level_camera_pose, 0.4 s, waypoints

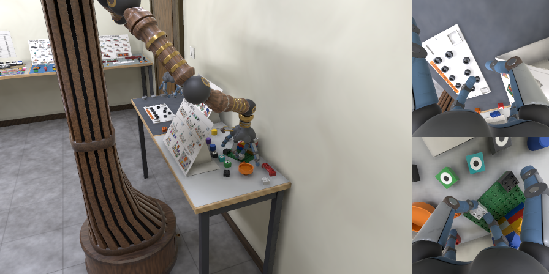R 185 828 1428, -8 99 8, 68 -1 73, 24, tips 0 -21 177, 117 0 177, 0 23 178, -116 0 177. L -250 745 2166, 0 100 0, 71 0 71, 40, tips 0 30 179, 146 0 157, 0 -30 178, -146 0 157. Base. Camera 864, 0 45 89, 100 0 0
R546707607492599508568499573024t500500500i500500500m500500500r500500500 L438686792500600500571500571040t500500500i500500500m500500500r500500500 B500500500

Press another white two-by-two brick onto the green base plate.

R546708607492599507568500574010t500529481m500458468r500500499 L438686791500600500570500571041i499500500r500500501
